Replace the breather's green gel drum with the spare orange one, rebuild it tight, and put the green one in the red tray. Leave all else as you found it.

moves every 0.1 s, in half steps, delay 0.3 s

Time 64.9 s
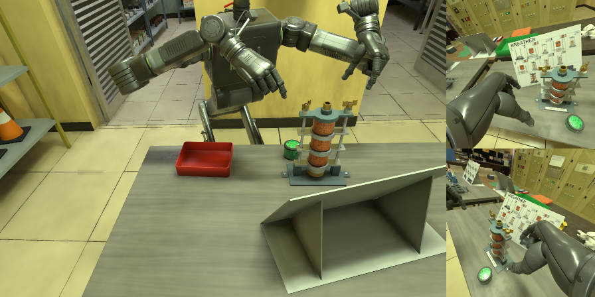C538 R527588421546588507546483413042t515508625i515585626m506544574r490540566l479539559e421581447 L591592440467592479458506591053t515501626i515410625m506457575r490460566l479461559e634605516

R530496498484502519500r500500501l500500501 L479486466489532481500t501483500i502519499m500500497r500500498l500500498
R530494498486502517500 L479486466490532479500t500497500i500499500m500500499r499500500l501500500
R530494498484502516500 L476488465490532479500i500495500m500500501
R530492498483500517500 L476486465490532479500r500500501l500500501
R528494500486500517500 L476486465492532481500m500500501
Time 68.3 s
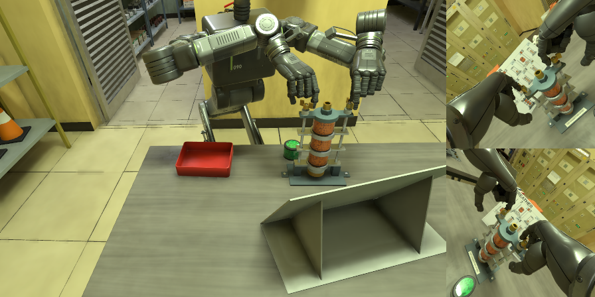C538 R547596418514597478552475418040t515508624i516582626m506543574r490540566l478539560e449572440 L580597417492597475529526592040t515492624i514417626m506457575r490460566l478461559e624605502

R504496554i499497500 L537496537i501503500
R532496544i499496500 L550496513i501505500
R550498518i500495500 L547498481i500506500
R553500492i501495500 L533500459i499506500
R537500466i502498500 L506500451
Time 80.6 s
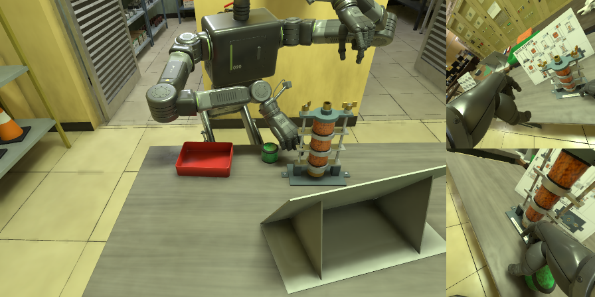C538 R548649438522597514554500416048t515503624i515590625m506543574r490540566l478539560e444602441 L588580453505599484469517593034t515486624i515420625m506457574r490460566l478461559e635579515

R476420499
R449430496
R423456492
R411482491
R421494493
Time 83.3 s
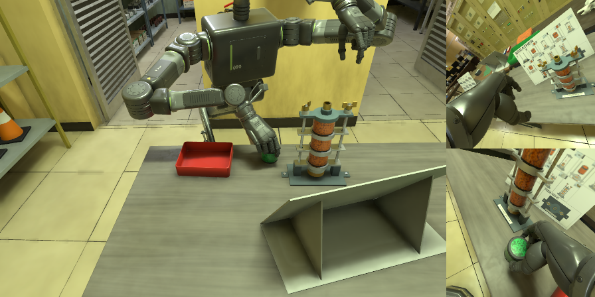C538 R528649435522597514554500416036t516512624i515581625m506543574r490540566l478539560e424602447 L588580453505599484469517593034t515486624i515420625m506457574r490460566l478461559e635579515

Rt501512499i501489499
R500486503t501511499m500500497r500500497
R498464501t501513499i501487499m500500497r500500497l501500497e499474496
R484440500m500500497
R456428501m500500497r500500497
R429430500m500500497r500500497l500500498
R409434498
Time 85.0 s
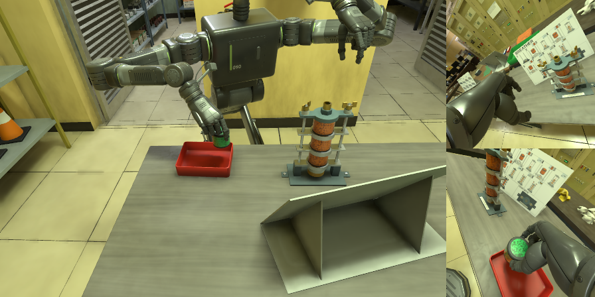C538 R485629433522597514554500416035t515512625i515579626m506545563r490541557l479540552e388588477 L587580453505599484469517593034t515486624i515420625m506457574r490460566l478461559e635579515

hold
hold
hold
hold
hold
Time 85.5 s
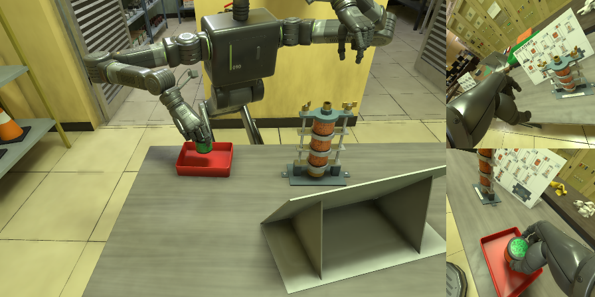C538 R472632432522597514554500416035t515512625i515579626m506545563r490542556l478541551e382587488 L587580453505599484469517593034t515486624i515420625m506457574r490460566l478461559e635579515

hold
R503496503
hold
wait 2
R503520503
R502544506
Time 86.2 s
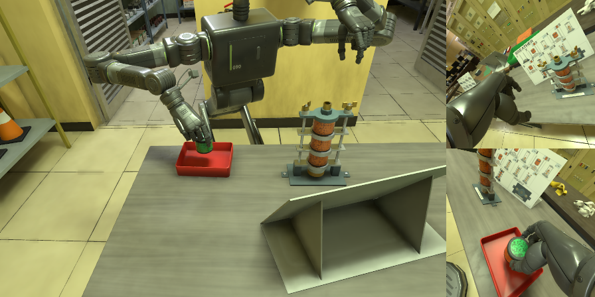C538 R473632432522597514554500416035t515512625i515579626m506545563r490542556l478541551e382587488 L587580453505599484469517593034t515486624i515420625m506457574r490460566l478461559e635579515

R504562507
R502562506
R502552506
R501538504
R500520503
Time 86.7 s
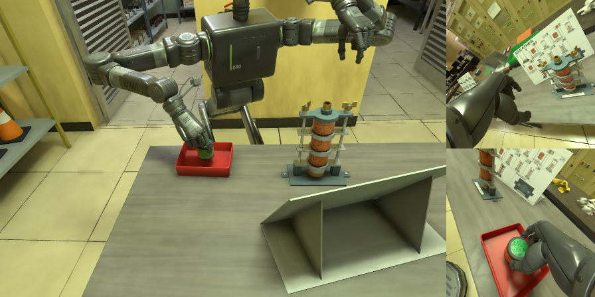C538 R473640433522597514554500416035t515512625i515579626m506545563r490542556l478541551e382588488 L587580453505599484469517593034t515486624i515420625m506457574r490460566l478461559e635579515

hold
hold
hold
Rt501509499i500491499r500501500
Rt500503500i500497500
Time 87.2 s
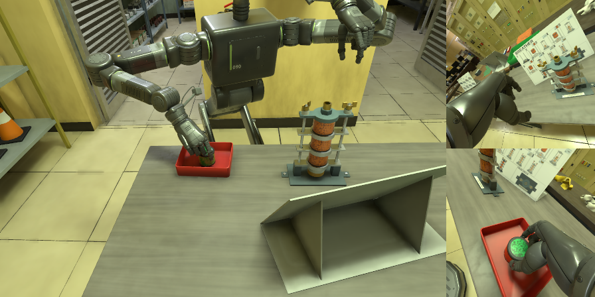C538 R473648433522597514554500416035t516512625i515579626m506545563r490542556l478541551e383589487 L587580453505599484469517593034t515486624i515420625m506457574r490460566l478461559e635579515

Rt500499500i500501500r500499500
Rt500499500i500501500r500499500
Rt500498500i500502500
Rt500498500i500502500
Rt500495500i500507500m500500502r500500501l500499501
Rt500493500i500509500m500499506r500498503l501498503
Ri500507500r500499506l500499505
Rt500497500m500500506l500499504
R501494502m500500506r500500503
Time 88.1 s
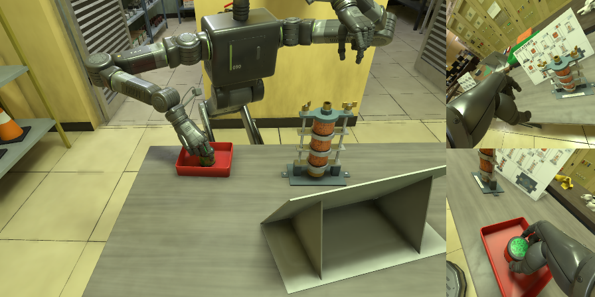C538 R473648433522597514554500416039t515509625i515582626m506545563r490542556l478541551e383590487 L587580453505599484469517593034t515486624i515420625m506457574r490460566l478461559e635579515

R501472502r500500502l500500502
R501444502r500500502
R500418503m500500501l501500502
R498408507r500500502
R496400517r500500502l500500502
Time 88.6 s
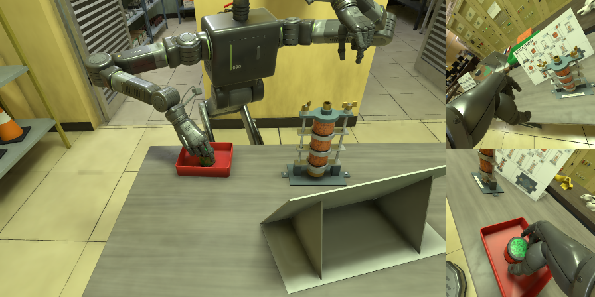C538 R473647433522597514554500416049t515503625i515590626m506544573r490540562l478539556e383589487 L587580453505599484469517593034t515486624i515420625m506457574r490460566l478461559e635579515

R494396526l500500502
R491396539
R488398547
R484408561
R480422572
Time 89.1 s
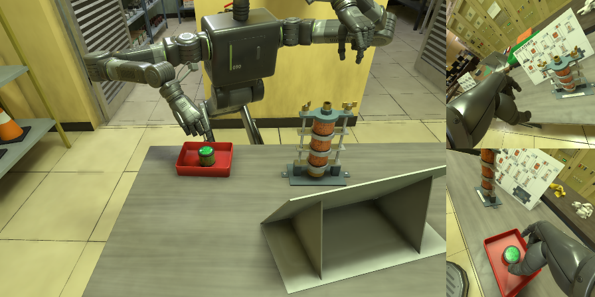C538 R472625435522597514554500416049t515503625i515590626m506544574r490540565l478539559e381587490 L587580453505599484469517593034t515486624i515420625m506457574r490460566l478461559e635579515

R480454572e485502547
R482482562e487508550
R490498540e492510533
hold
hold
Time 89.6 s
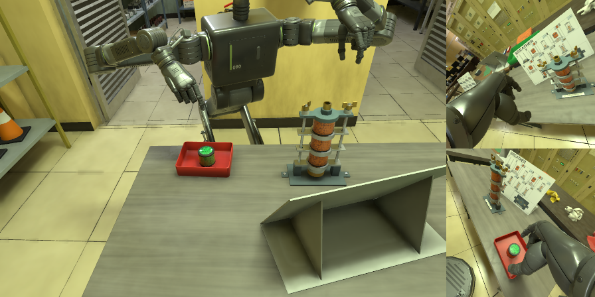C538 R468605450522597513554500416049t515503625i515590626m506544574r490540566l479539560e378585499 L587580453505599484469517593034t515486624i515420625m506457574r490460566l478461559e635579515

hold
R501498502
hold
hold
hold
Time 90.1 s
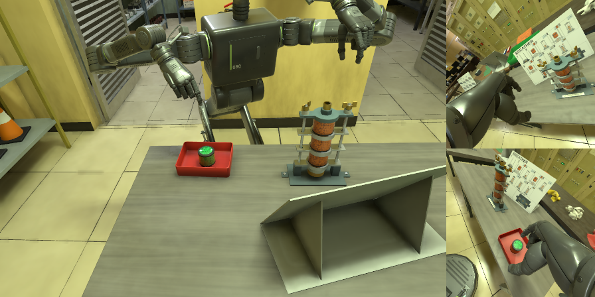C538 R466605455522597514554500416049t515503625i515590626m506544574r490540566l479539560e377586503 L587580453505599484469517593034t515486624i515420625m506457574r490460566l478461559e635579515

hold
hold
hold
hold
hold
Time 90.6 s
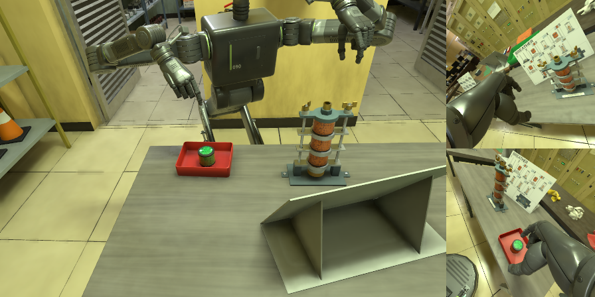C538 R466605455522597514554500416049t515503625i515590626m506544574r490540566l479539560e377586503 L587580453505599484469517593034t515486624i515420625m506457574r490460566l478461559e635579515

hold
hold
hold
hold
hold
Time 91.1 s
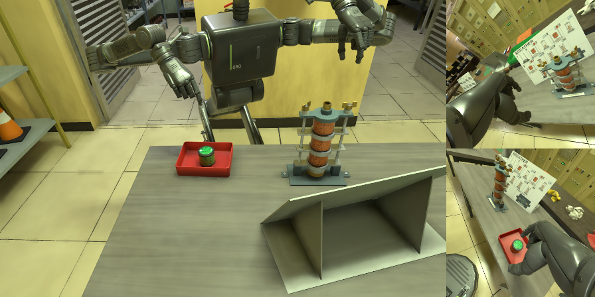C538 R466605455522597514554500416049t515503625i515590626m506544574r490540566l479539560e377586503 L587580453505599484469517593034t515486624i515420625m506457574r490460566l478461559e635579515

done
